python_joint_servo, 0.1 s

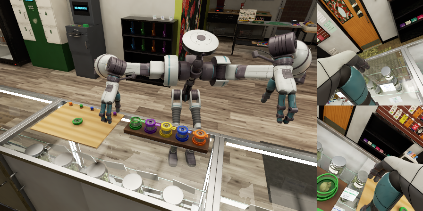R joints -2 95 62 115 75 -83 47, 651 -523 98, 2 -1 -100, 94 -33 2, 82, tips 21 6 153, 34 109 155, 9 109 154. L joints 146 39 -73 87 76 -95 46, 832 172 264, 0 0 -100, -100 0 0, 119, tips 21 14 152, 30 -130 154, 6 -130 154. Torso joints 282. Base. Camera 1462 -301 678, -84 2 -54, 1 100 2
right.servo_j([-0.043, 1.656, 1.076, 2.003, 1.311, -1.456, 0.823])
right.gripper.move(0.082)
right.move_thumb(0.021, 0.006, 0.153)
right.move_index(0.034, 0.109, 0.155)
right.move_middle(0.009, 0.109, 0.154)
left.servo_j([2.544, 0.675, -1.278, 1.514, 1.331, -1.655, 0.794])
left.gripper.move(0.119)
left.move_thumb(0.021, 0.014, 0.152)
left.move_index(0.030, -0.130, 0.154)
left.move_middle(0.006, -0.130, 0.154)
torso.move(0.282)
base.move(0.000, 0.000, 0.000)

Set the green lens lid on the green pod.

right.servo_j([-0.016, 1.579, 1.068, 1.951, 1.295, -1.456, 0.696])
right.gripper.move(0.083)
right.move_middle(0.008, 0.109, 0.155)
